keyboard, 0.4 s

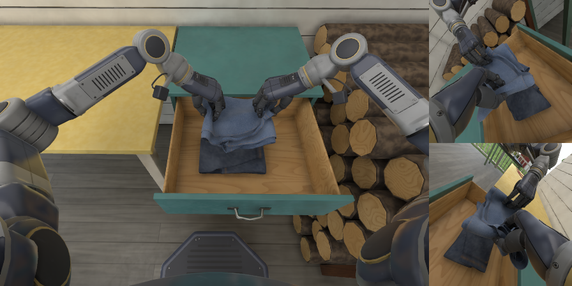R 153 452 381, -14 99 0, -99 -14 2, 8, tips 17 38 124, 18 62 126, 3 60 125, -13 56 122, -27 55 109. L -16 451 379, 4 100 0, -100 4 2, 4, tips 19 -41 123, 27 -60 125, 5 -59 125, -13 -54 122, -28 -55 109. Base. Head 0 58. Camera 1312, 0 85 53, 100 0 0

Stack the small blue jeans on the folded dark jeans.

R> d3 f47 w3 l2 x8 L> d3 f47 w3 j2 x4
